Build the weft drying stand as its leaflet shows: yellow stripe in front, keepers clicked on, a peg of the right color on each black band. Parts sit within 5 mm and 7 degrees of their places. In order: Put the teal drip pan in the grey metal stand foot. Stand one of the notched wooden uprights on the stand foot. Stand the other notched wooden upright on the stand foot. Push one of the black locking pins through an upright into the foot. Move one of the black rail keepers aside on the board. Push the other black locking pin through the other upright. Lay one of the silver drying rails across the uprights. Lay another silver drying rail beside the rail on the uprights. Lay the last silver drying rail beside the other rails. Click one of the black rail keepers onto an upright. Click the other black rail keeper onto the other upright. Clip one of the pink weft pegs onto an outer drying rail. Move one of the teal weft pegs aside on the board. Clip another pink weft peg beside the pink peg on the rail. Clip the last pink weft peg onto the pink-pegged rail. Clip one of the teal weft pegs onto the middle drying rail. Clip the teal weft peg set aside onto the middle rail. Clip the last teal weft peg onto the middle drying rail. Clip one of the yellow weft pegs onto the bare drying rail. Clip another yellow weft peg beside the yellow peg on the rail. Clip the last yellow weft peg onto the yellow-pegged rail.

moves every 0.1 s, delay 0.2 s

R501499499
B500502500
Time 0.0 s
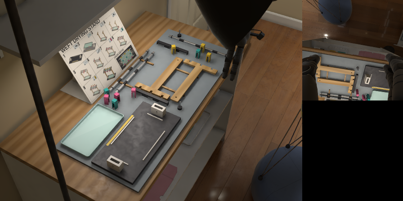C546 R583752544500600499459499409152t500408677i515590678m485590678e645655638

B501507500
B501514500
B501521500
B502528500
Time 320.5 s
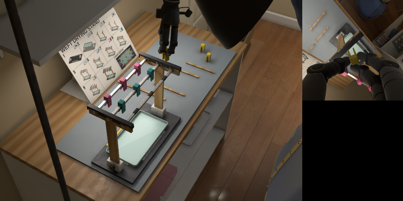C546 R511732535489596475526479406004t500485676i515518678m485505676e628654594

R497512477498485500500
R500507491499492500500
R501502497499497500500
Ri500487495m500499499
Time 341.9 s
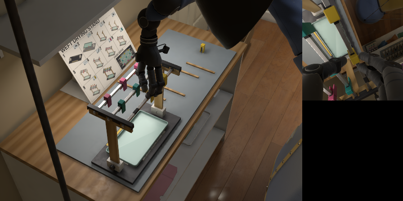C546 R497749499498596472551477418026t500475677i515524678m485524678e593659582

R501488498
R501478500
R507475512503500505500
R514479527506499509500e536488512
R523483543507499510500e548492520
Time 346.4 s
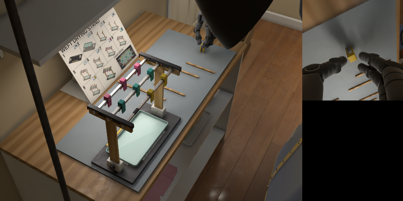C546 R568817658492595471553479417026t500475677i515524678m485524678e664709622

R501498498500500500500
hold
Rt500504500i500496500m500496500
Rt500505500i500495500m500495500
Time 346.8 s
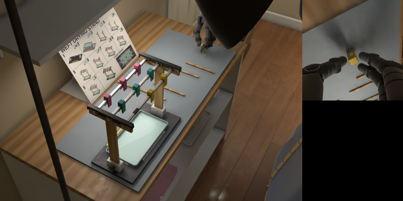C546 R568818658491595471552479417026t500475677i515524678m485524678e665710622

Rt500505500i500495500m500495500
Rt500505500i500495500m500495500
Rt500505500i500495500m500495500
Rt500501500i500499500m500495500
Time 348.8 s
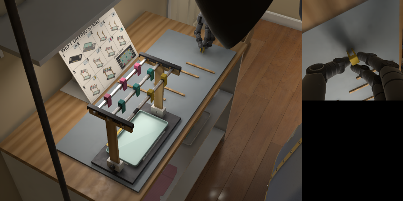C546 R568818658491595471552479417006t500484676i515518678m485506676e665710622

R493468488506490507500t500506498e517493497
R485461479509485510500e520494497
R476456469510482511500e517494497
R471455463510481511500t500507497m500498499e511492497
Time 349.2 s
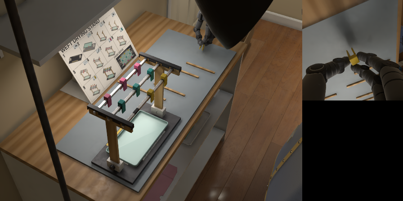C546 R567811656488596474559486421006t500484676i515518678m485506676e670709621

R468456460510480510500t500508497i500489496e502488497
R467456459510480509500t500509496m500497498e499484496
R468458458510480507500i500488496
R469458457510480506500m500497499
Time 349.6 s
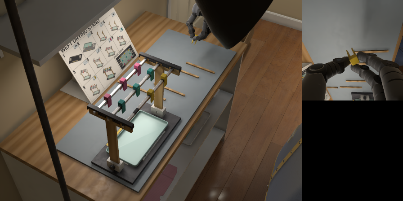C546 R554792642478596485579508440006t500484676i515518678m485506676e676705620

R469459456510480506500t500509497
R470460455510480505500e484475494
R471461454510480504500e481469491
R471461453511479503500
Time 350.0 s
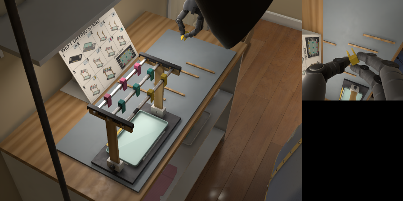C546 R539773623472596494593525472005t500484676i515518678m485505676e669692617

R472462451511479502500
R472463450511479502500e474468486
R473465448510478501500e472465483
R475467447511478500500t500508497i500489496m500499499e470465481
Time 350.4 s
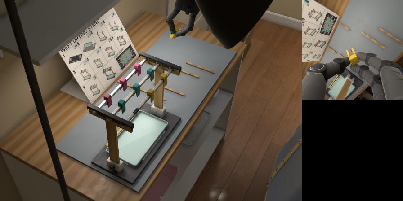C546 R526757603470595502595530505005t500484676i515518678m485505676e658677611

R476469446511478500500t500509497i500488496m500498499e469466479
R476470444511478499500t500507497i500489496m500499499e468465476
R477471442511478498500t500508497e465464472
R478474441511477497500e464465469
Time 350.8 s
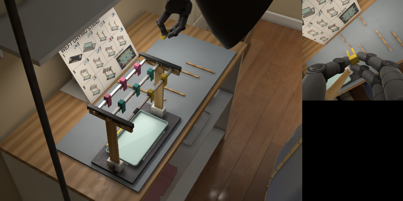C546 R516746584469595507589527536005t500484676i515518678m485506676e648664604

R479476440511477496500e464466466
R481478439511477495500e463468462
R482481438511476494500e463469459
R483484436511475493500m500498500e462470456
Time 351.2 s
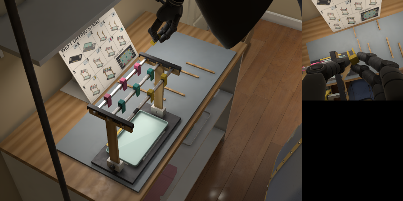C546 R506735560470594513573514567006t500484676i515518678m485506676e632647590

R484487435510475492500e461472453
R485490434510475491500t500509496i500488495m500497499e461475449
R487493434510475490500e462478447
R488497436509475489500e462482445
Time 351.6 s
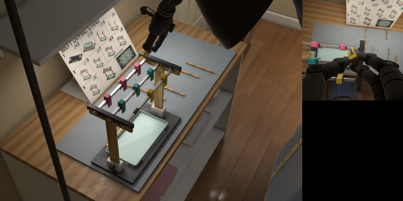C546 R499729534474595519545495589006t500484676i515518678m485506676e615633570

R489502437508475488500e462486445
R489505438507475487500e462491444
R489509440505475486500e461495443
R489512443504475485500e463498441
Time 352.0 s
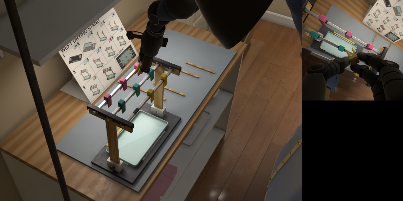C546 R493728507482595524507477597005t500484676i515518678m485505676e599624545

R491514451503477485500e472495437
R493515462502480485500e479496441
R496511476501484488500
R498508488500489492500
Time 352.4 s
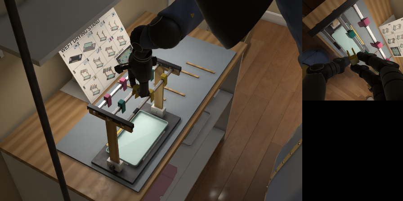C546 R488734482496596527463474589005t500484676i515518678m485505676e583621512

R500504497
hold
R501499499500500500500
hold
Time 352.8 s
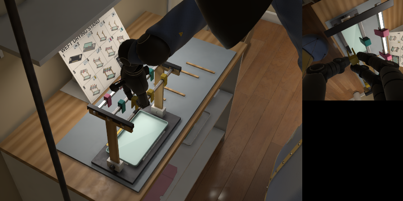C546 R487737477502596527449478583005t500484676i515518678m485505676e580622506

hold
hold
hold
R501501498
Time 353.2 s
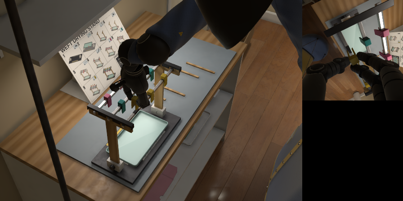C546 R487737477502596527449478583005t500484676i515518678m485505676e580622506

R501503497500499500500
R501504497
R501504497
R501504497500499501500
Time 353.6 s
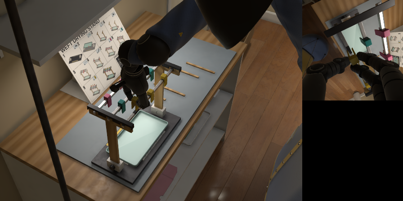C546 R487738477502596527448478582005t500484676i515518678m485505676e579622507

R501504498
R501504499500500500500
R501498498500500500500
hold
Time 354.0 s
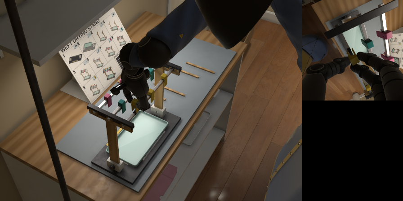C546 R487740476501596527447478582005t500484676i515518678m485505676e579623507

Ri500486495
hold
hold
hold
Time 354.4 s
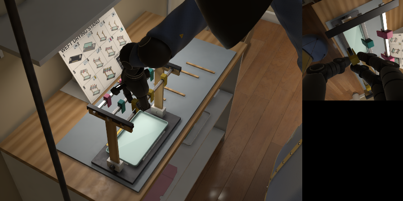C546 R487740476501596527447478582005t500485676i515519678m485505676e579623508

hold
hold
R500501499
R500503498
R501504498
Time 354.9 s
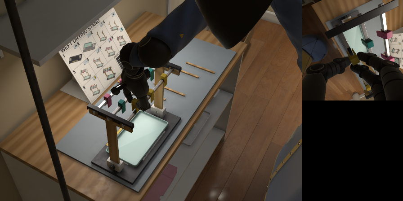C546 R487740476501596527447478582005t500485676i515519678m485505676e579623508

R501505498
R501505499
R500505499
R500504498
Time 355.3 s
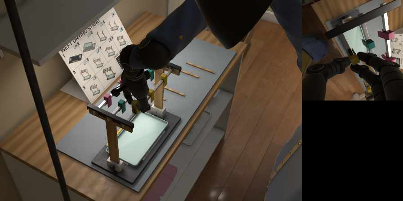C546 R487742476501596527447478582005t500485676i515519678m485505676e577624508

R501504498
R501505498t500507498
R501505499
R501505499500500499500
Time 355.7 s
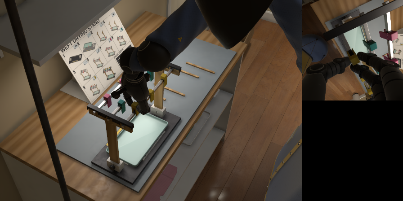C546 R487744476501596527447478582005t500485676i515519678m485505676e577624509

R501505499
R500505498
R500504498
R501503498
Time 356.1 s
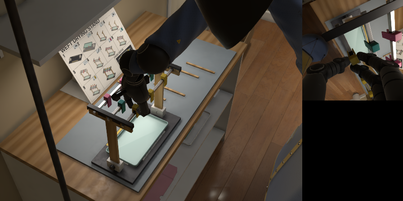C546 R487747477502596527447478582005t500484676i515518678m485504676e575626509

hold
hold
Rt500506498i500489497m500502501
hold
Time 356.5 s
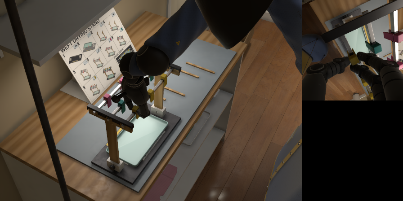C546 R487749476502596527447478582005t500484676i515518678m485504676e574626510

Rt500504499i500492498m500501501
Rt500501499i500498499m500501500
Rt500499500i500501500
Rt500498500i500502500m500503500
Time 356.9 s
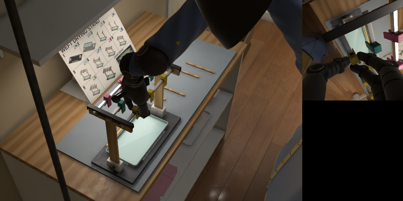C546 R487749476502596527447478582005t500483677i515518678m485504676e574626510

Rt500497500i500503500m500504501
Rt500496500i500504500m500507501
Rt500494500i500508499m500519502
Ri500508499m500522503
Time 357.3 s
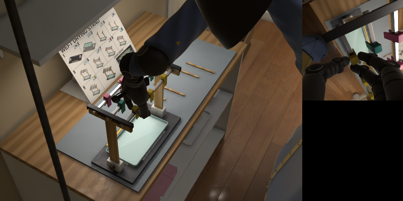C546 R487749476502596527447478582010t500481677i515521679m485505675e574626510

Ri500506499m500523503
Rm500520504
Ri500499500m500513503
Ri500495501m500498501
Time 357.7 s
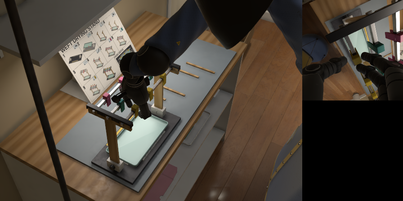C546 R487748476502596527447478582029t500475677i515529678m485525677e574626510

Ri500494501m500492500
Ri500495500m500492499
hold
hold
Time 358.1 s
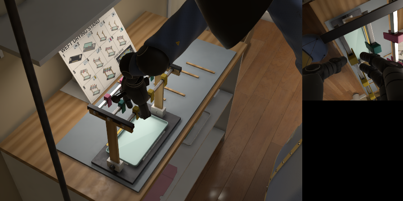C546 R487749476502596527447478582028t500475677i515525678m485527679e574626510

hold
hold
hold
hold
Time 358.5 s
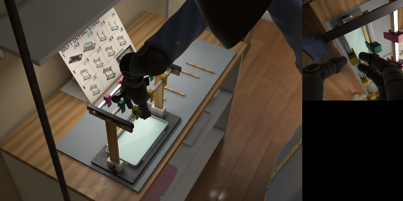C546 R487749476502596527447478582026t500475677i515524678m485524678e574626510

R501489498t500498500i500501500m500501500
R502480497t500490500i500510500m500510500
R512479493t500483500i500517500m500517500
R523483488
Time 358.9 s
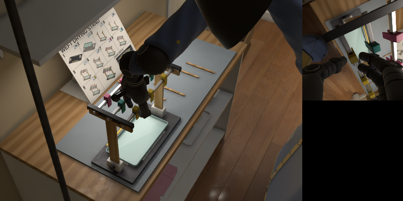C546 R487745476502596527447478582031t500472677i515526678m485526678e576625509

R536484482
R544484477i500503500m500503500
R546487476
R542489478e519490503
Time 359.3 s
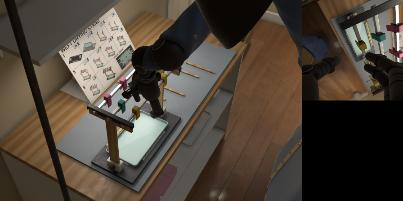C546 R498739471501596527447478582059t500459677i515540678m485540678e582621510

R533494483e513493502
R523497488
R511499493
hold
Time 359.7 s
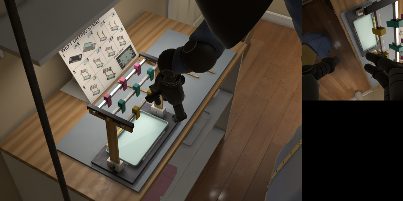C546 R514735463501596527447477582060t500458677i515540678m485540678e591616511

R501499498
hold
hold
R501499498
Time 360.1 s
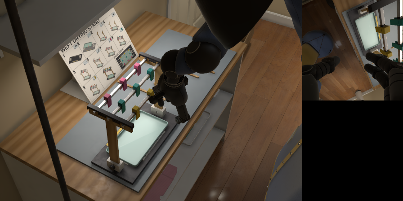C546 R516735462502596527447478582060t500458677i515540678m485540678e592615512

hold
hold
hold
hold
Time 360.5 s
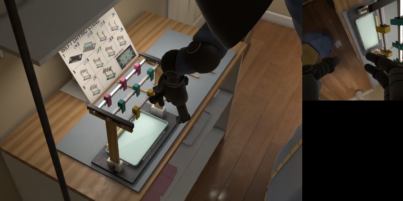C546 R516735462502596527447478582060t500458677i515540678m485540678e592615512

hold
hold
hold
hold
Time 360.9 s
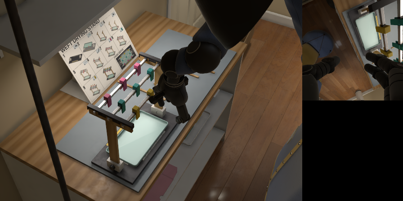C546 R516735462502596527447478582060t500458677i515540678m485540678e592615512

done
